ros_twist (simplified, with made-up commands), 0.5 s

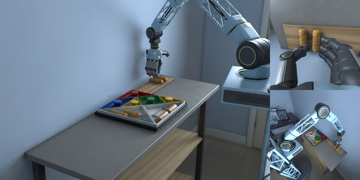R 688 -418 83, -2 -11 -99, 18 98 -11, 31, tips 0 -28 176, 30 26 178, 0 26 178, -30 27 178. Camera -6 1749 805, 34 -87 -35, -93 -36 0

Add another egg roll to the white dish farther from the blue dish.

twist: {linear: {x: -0.003, y: 0.002, z: -0.060}, angular: {x: 0.00, y: 0.00, z: 0.02}}
gripper: {position: 0.036}
thumb: {thumb_x: 0.000, thumb_y: -0.005, thumb_z: 0.000}
index: {index_x: 0.000, index_y: 0.006, index_z: 0.000}
middle: {middle_x: 0.000, middle_y: 0.006, middle_z: 0.000}
ring: {ring_x: 0.000, ring_y: 0.004, ring_z: 0.000}
